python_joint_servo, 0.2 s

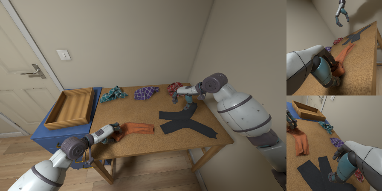R joints 37 48 -12 115 60 -80 -5, 634 -303 994, 0 0 -100, 82 57 0, 55, tips 21 20 153, 30 96 155, 6 96 154. L joints 11 42 -20 120 54 -35 -19, 544 139 836, 30 -30 -90, -64 64 -43, 54, tips 21 -21 153, 30 -96 155, 6 -96 154. Torso joints 523. Base. Head -6 41. Camera 167 -9 1505, 75 -8 -66, -10 -99 0
right.servo_j([0.640, 0.829, -0.210, 2.014, 1.040, -1.390, -0.081])
right.gripper.move(0.055)
right.move_thumb(0.021, 0.020, 0.153)
right.move_index(0.030, 0.096, 0.155)
right.move_middle(0.006, 0.096, 0.154)
left.servo_j([0.198, 0.739, -0.345, 2.102, 0.942, -0.613, -0.334])
left.gripper.move(0.054)
left.move_thumb(0.021, -0.021, 0.153)
left.move_index(0.030, -0.096, 0.155)
left.move_middle(0.006, -0.096, 0.154)
torso.move(0.523)
base.move(0.000, 0.000, 0.000)
head.move(-0.101, 0.720)

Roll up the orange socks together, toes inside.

right.servo_j([0.642, 0.829, -0.211, 2.013, 1.041, -1.390, -0.082])
right.gripper.move(0.056)
right.move_index(0.030, 0.095, 0.155)
left.servo_j([0.204, 0.732, -0.353, 2.092, 0.941, -0.610, -0.339])
left.gripper.move(0.048)
left.move_thumb(0.022, -0.027, 0.152)
left.move_index(0.030, -0.091, 0.154)
left.move_middle(0.006, -0.093, 0.153)
